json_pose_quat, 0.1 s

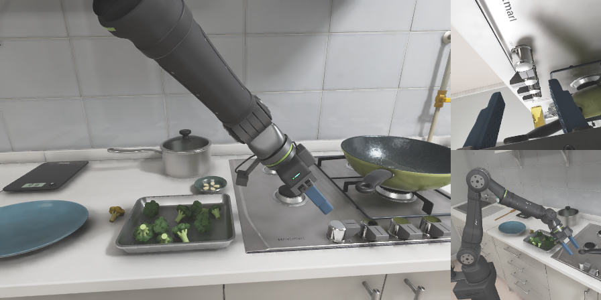R 601 -30 104, 47 -46 -75, 69 72 0, 56. Camera 147 -192 372, 70 63 -34, 67 -75 -2
{"arm": {"position": [0.601, -0.030, 0.104], "rotation": [0.326, 0.350, 0.868, -0.131], "gripper": 0.056}}

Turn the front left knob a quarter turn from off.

{"arm": {"position": [0.595, -0.024, 0.122], "rotation": [0.324, 0.350, 0.869, -0.133]}}
